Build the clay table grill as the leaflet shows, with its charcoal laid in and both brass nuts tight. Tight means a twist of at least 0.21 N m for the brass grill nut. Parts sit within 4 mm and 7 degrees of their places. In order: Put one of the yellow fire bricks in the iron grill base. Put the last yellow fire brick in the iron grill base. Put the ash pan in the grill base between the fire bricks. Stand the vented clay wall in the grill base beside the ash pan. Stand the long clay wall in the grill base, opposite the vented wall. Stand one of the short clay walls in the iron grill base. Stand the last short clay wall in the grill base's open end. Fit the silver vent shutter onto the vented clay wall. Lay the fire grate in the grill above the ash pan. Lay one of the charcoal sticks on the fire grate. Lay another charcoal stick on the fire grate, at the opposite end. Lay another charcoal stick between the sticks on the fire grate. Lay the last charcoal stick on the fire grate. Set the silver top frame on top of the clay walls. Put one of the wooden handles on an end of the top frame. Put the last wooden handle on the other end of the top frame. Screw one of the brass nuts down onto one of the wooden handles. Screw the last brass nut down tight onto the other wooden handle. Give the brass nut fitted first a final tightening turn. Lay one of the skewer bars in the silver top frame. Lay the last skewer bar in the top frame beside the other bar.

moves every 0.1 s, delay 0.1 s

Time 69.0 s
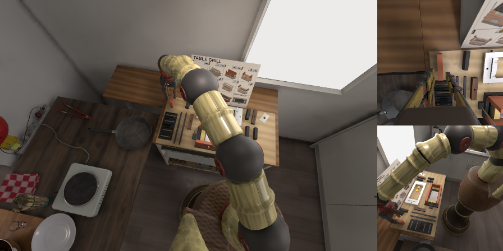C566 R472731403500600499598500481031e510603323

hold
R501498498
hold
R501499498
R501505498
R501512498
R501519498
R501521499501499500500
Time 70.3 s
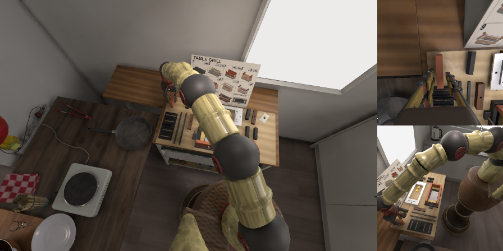C566 R473742403501600500598499481026e509610325

hold
hold
hold
hold
R500497499
R500492499
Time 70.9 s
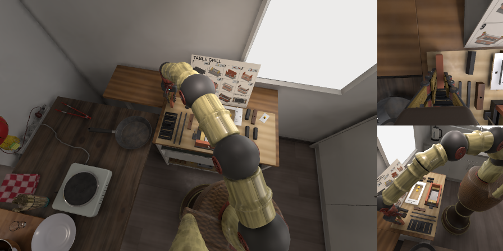C566 R473742403501600500598499481017e509610325

R501487498500499500500
R503484495500496500500
R506484492500491500500
R510481487500483500500
R513479483500475500500
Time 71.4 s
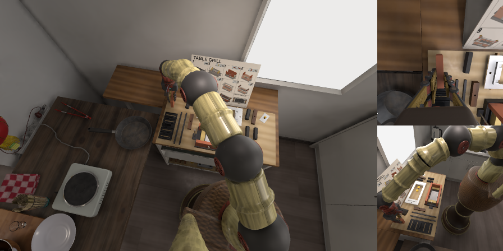C566 R475735400500600500600500495017e510603322

R515477480499470500500
R516477479499468499500
R517477478500467499500
R517478478500467499500
R517478478499467500500
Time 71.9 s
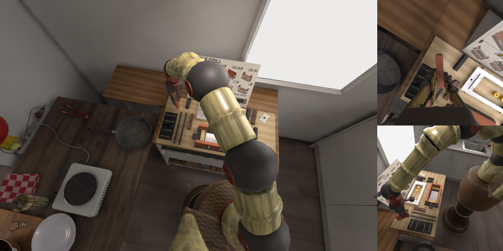C566 R483725390500600500587500550017e515586316

R517479478499467500500
R517480478499467500500
R517480478500466499500
R517481477500466499500
R517482477500466499500
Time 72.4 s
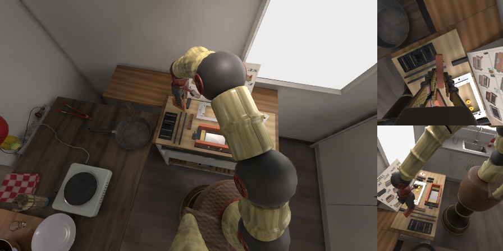C566 R491715380500600500543500590017e520573308

R517483477499466500500
R517483478499466500500
R517484478500466500500
R517486477500466499500
R517487476500465499500
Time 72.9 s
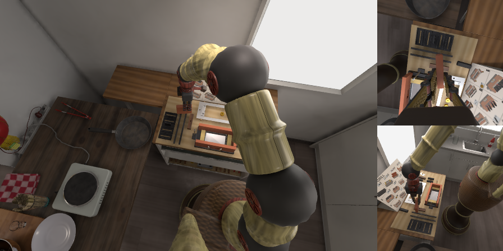C566 R500708368500600500482500598017e526563300

R517487477499465500500
R518489477499466500500
R518492478500466500500
R518495477500465500500
R517498477500465500500
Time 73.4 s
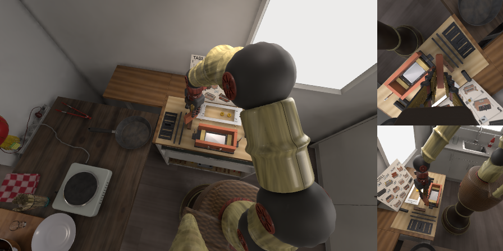C566 R508704358500600499428500569017e531555292

R517503477500466499500
R516509478500468499500
R513517482500473500500
R510523486499480500500
R507525491500488500500
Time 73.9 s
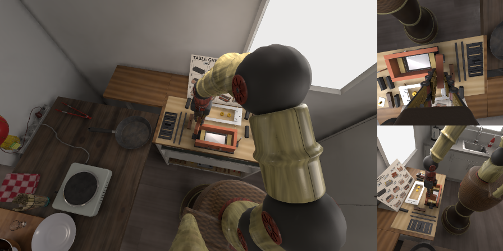C566 R515711349500600499403501524017e533556292

R504521496500494500500
R502514497
R501507498
R501502498501500500500
hold
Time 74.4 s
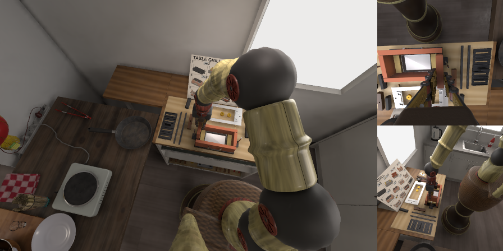C566 R517719347501600499402501519017e532560295

hold
R500498499
hold
hold
hold
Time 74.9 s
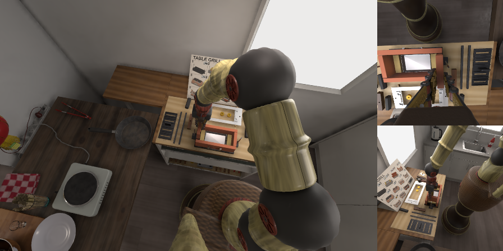C566 R516719347501600499402501519017e532560295

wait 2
R501499499500500501500
R500500499499500501500
R501500499
R501500499
R501502498
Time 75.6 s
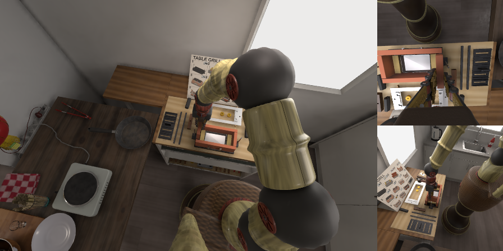C566 R516720348500600498402500519017e532561296

R500504498
R500504498
R501503499
R501501499
hold
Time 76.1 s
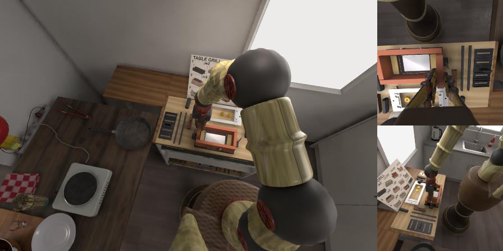C566 R516723347500600498402500519017e532563298

hold
R501507498
R501516498
R501524498
R500524500500500501500
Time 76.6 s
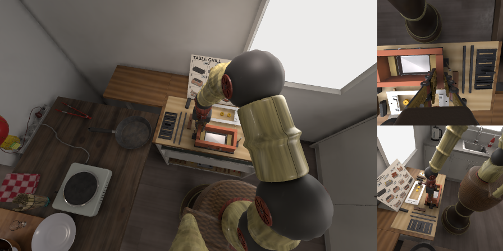C566 R516729348500600498402500519017e531567301

R501521498
R501515499
R501509498
R500506498
R500506498
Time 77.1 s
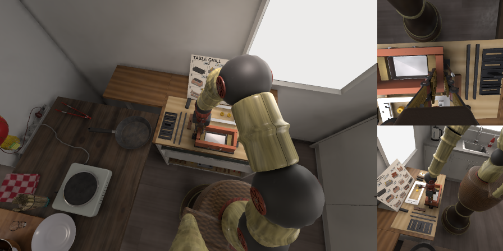C566 R516738347499600498402499519017e530574305

R500506499
R500503499
hold
hold
R501500499499500500510
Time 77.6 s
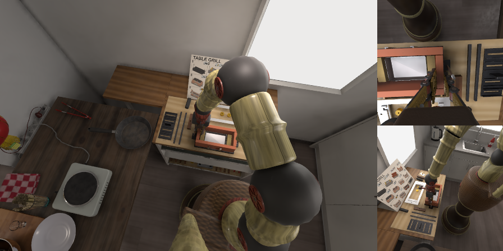C566 R516739347499600498402499519017e530575306

R501500499499500500508
hold
hold
hold
hold
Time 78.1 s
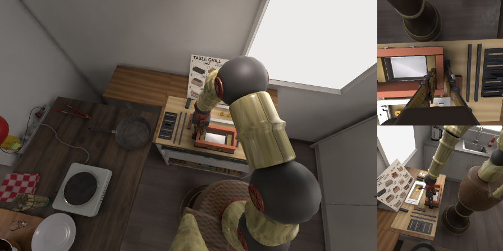C566 R516740347499600497402500519026e530576307

R500493498
R500487498
R501481499501501500500
R503477499501502500500
R510478501500508500500
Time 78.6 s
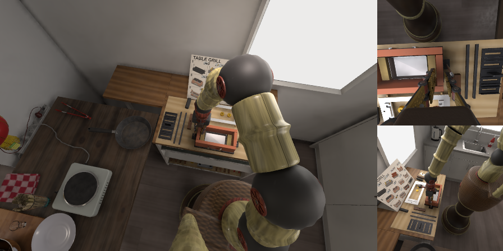C566 R517732347499600498402500521025e531571303

R519481504500517500500
R529486507500527500500
R537490510500534500500
R542494510500538500500
R543496511500540500500
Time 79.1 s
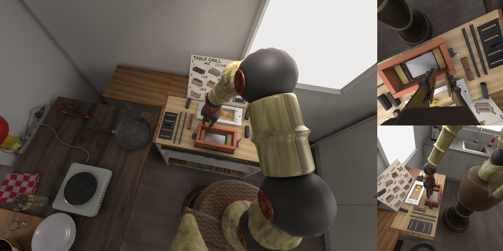C566 R532727352498600499423499564026e541566303

R543498510500540499500
R542500510500540499500
R542501510500540499500
R543502511500540499500
R543503510500540499500
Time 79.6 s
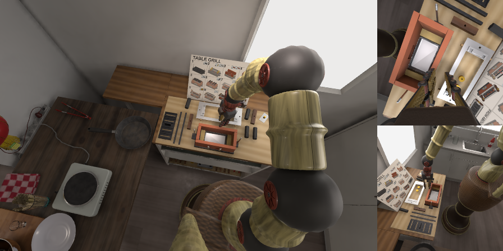C566 R553728358498600500486500599025e554568306

R543503510500540499500
R543503511500540499500
R543504510500540499500
R542505510500539499500
R542505510500539499500
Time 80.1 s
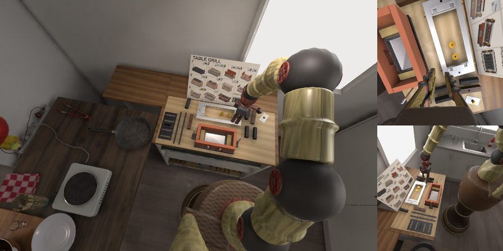C566 R575731364499600500555501584026e566573309

R542505510500540499500
R542505510500540499500
R542506510500540500500
R543506511501540500500
R543506510500539499500
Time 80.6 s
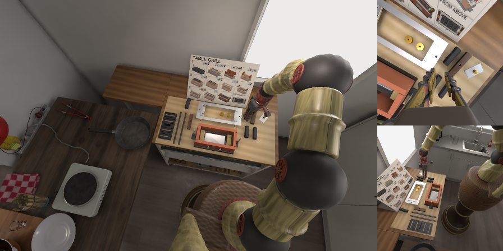C566 R596735371499600500596501526025e578580312

R542507509500539499500
R541508510500539500500
R541508510501539500500
R538508509500536499500
R533507507500531499500
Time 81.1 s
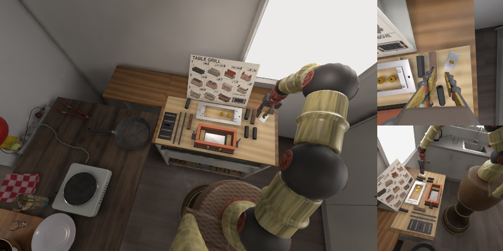C566 R617740376499600499591500458025e590590314

R525506505500524500500
R518506503501517500500
R510504502501510499500
R504504500500505499500
R501502500
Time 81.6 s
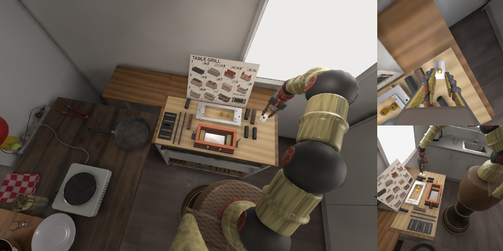C566 R626744379500600499575500434026e594596316

R499502499
hold
hold
Re503501505
hold
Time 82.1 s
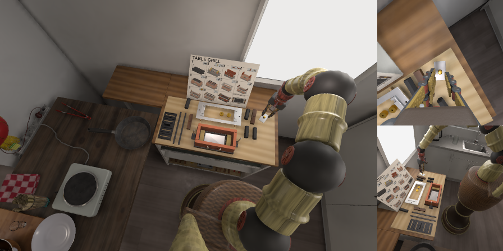C566 R625745379500600499576500435026e595596316

hold
hold
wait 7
R499504499
R499510499500499500500
R500516499
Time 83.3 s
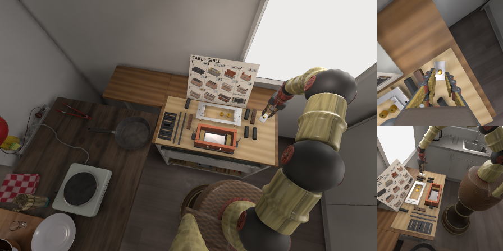C566 R625746379500600499576500435026e595598317

R501518500
R500514499
R499508498501500499474
R500502499
hold
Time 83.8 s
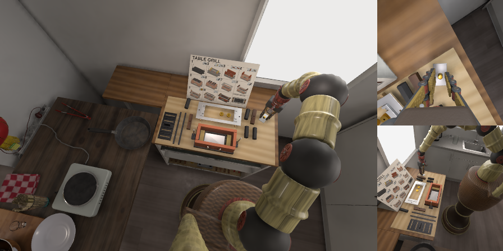C566 R625754379500600499576499435026e595603318

R500498499
hold
hold
hold
hold
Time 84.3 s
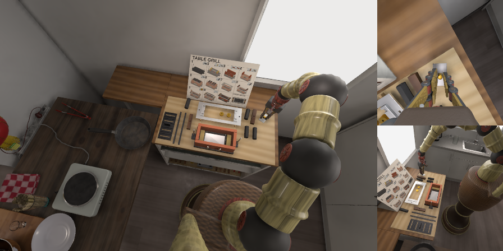C566 R625754379500600499576499435012e595603318

hold
hold
R500497499
R498492498500499500500
R496484497500497500500
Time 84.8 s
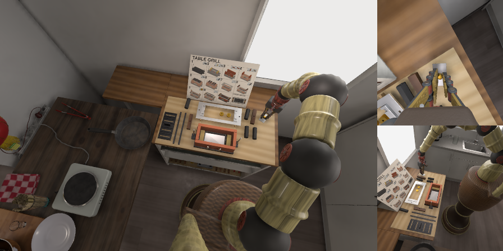C566 R625753379500600499576499436012e595602318

R489474494500491500500
R481466490500485501500
R473462488500480501500
R468463486499476500500
R466466485499474500500
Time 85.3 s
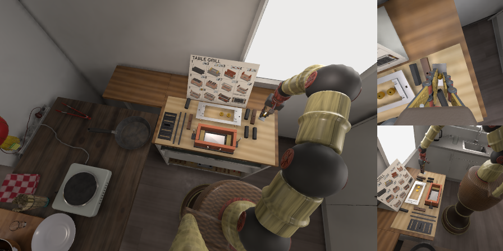C566 R613735373501600500593499464012e588586313

R466468485499473501500
R466470484499473501500
R466471484499473501500
R468472485499474500500
R469474485499476500500
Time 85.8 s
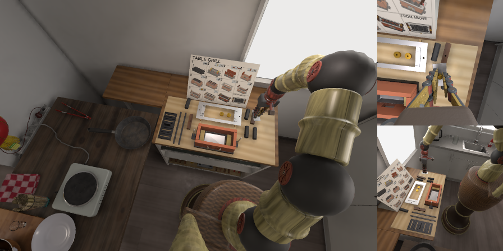C566 R598722367500600500600500506012e577570305

R474479487499479501500
R480483490499483501500
R487489493499489501500
R492493496500494501500
R497496497500497501500
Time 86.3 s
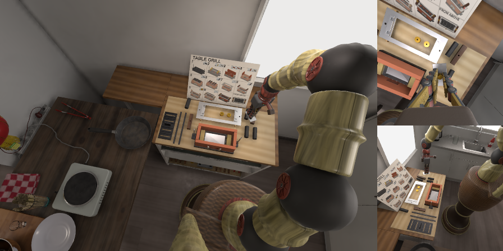C566 R589715363500600499595500532012e572563301

hold
hold
hold
hold
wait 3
B498497500
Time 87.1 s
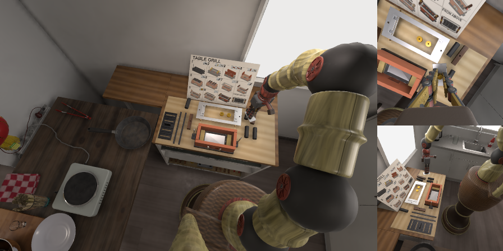C566 R588715362499600499594501533012e571562300

B493489500
B485477500
R504497495501500500500 B479467500
B475462500
R502497497 B475462500
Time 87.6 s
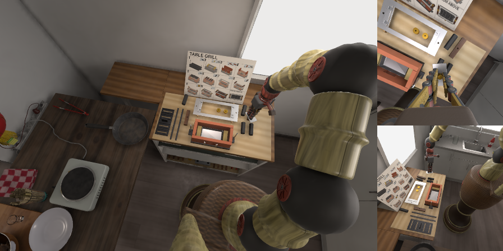C566 R589714361499600500594501533012e570562301

B477466500
B483474500
B491486500
hold
hold
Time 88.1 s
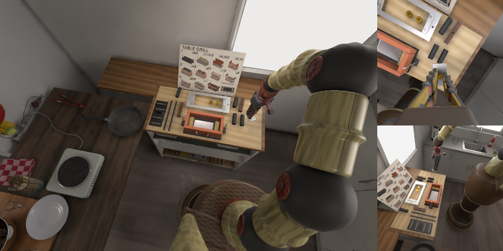C566 R588715364499600500594501533012e570563303

hold
hold
hold
hold
hold
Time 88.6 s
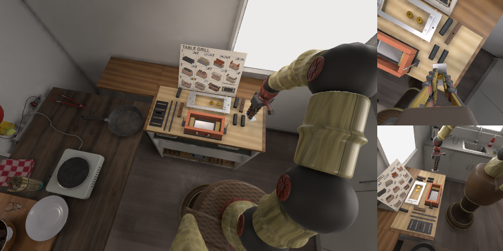C566 R588715362500600500594500533012e571562301

hold
hold
hold
R497498496501498497500
R491497493502496494500
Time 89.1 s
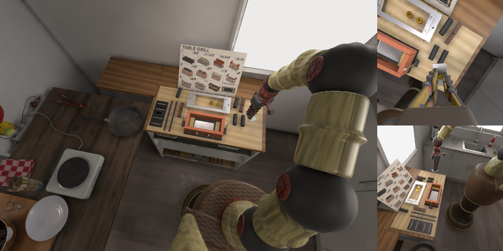C566 R588715362501600500594499534012e570562300

R481497490505492489500
R473496488507489484500
R469497485508487483500
R469497486509487484500
R471499486509487485500
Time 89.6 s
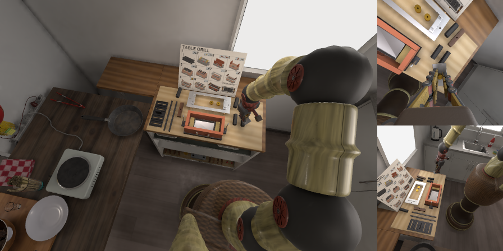C566 R576714356525596514582471549012e555559291

R473500486510487485500
R474500486511487485500
R471500485513487484500e474519469
R467501484515485483500
R464503484517484483500
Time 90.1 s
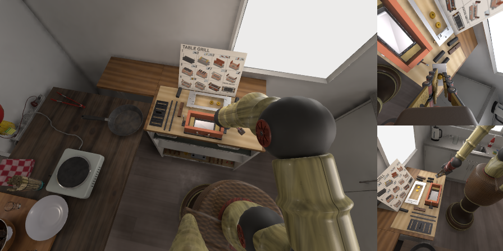C566 R561714351544579542556439556012e541567273

R463503484519483483500
R463505482520483485500
R463506483521483486500
R465508485521484488500
R467510486520484489500
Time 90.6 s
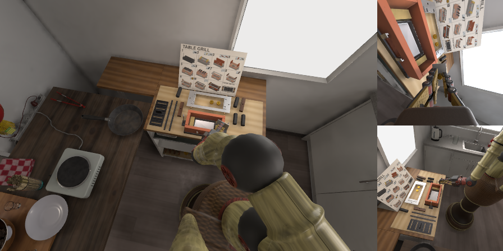C566 R540717344543544579521410539012e525585269

R469512486519485491500e443550529
R472513486518487492500
R473516486519487493500
R477521486517488494500
R482524489513490496500
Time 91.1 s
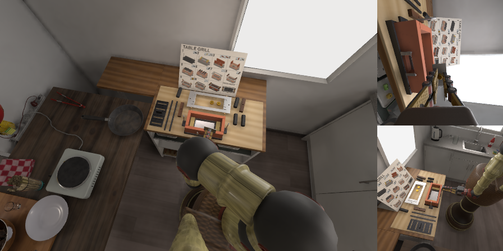C566 R525725337526511596503401511012e505613273

R487526492510493497500
R493525494506496498500
R498520497503498499500
R500513498e484519513
R501506498e483509515
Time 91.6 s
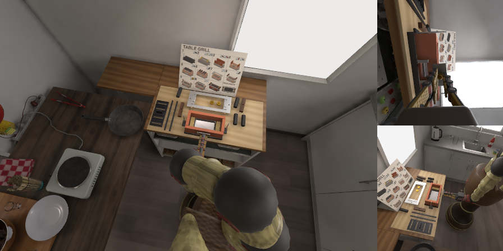C566 R521737335518500598501400500012e499634275

R501503499e488504510
Re495502505
hold
hold
hold
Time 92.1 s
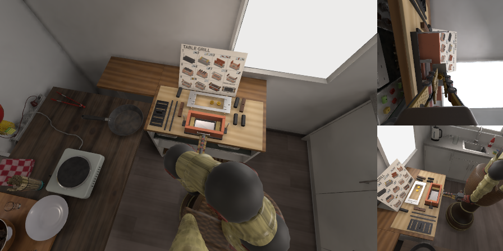C566 R521738335519501598500400501012e496635278

hold
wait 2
R500497506502499505500e500501509
R499496512504499510500e501502517
R500497513504499511500
R501499509503500508500
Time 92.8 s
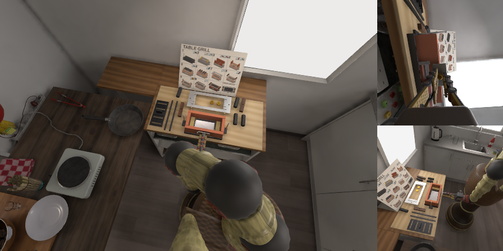C566 R520737339518499598509400498012e497635283

R502499505
R501499502501500502500
R501501501
R501503499500500500500
R502504499
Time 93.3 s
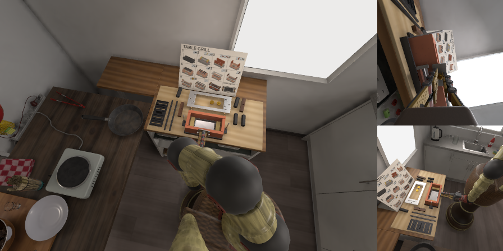C566 R521738341518498598515401495012e498637284

R503502499
R502502499499500497500
R501502499499500494500
R499502499499500492500
R499501499499500492500
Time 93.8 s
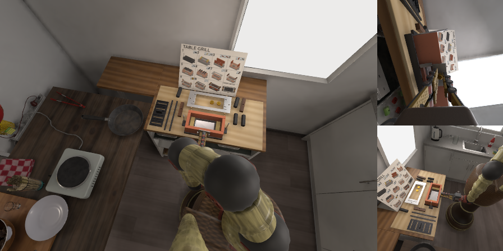C566 R521740341518498598509400497012e498639285

R499500499499500495500
hold
hold
hold
hold
R500503498
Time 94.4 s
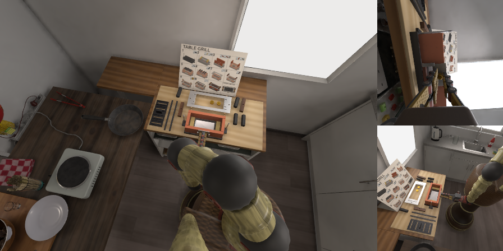C566 R521741341518499598503400498012e498639284

R500508498500501500500
R500511499
R500512499
R500510499
R501508498
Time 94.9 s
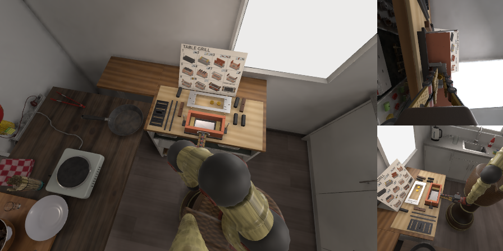C566 R521747341519498598503400498012e497645284

R501503499
hold
hold
R500499499500500500510
R500499499500500500509
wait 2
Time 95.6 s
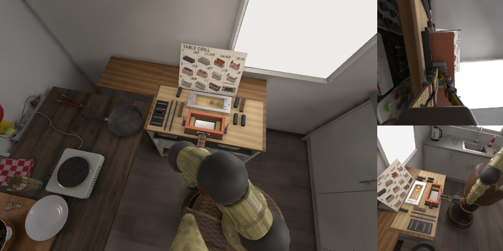C566 R521748341519499598503400498012e497646284

hold
hold
hold
hold
R500498495
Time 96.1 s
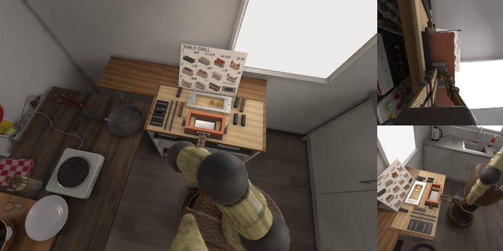C566 R521748341519499598503400498021e497646284

R499497489
R498496484
R497495482
R497489486
R498478494499500501500
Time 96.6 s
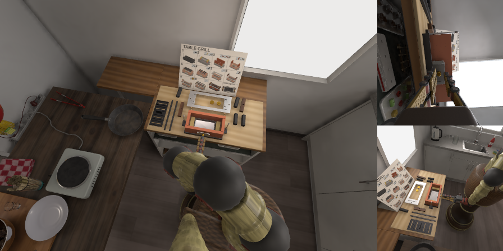C566 R520746334518499598503400498021e493645278

R495468503496500501500
R490461508492500502500
R484459512488500502500
R479461515485500503500
R476465518482500504500
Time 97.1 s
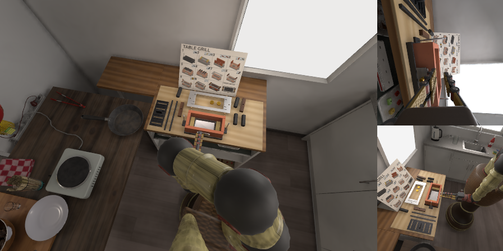C566 R513728339517517597506401516021e494613278

R472470521479500504500
R469474523477500504500
R468478524475500505500
R467480524474500505500
R466483524474499505500
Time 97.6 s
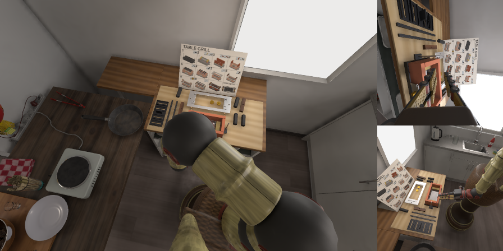C566 R498716351515556582513417554021e504576278

R466485524474499505500
R467488524475499505500
R468489523476499505500
R472492519480499505500
R478493515485499504500
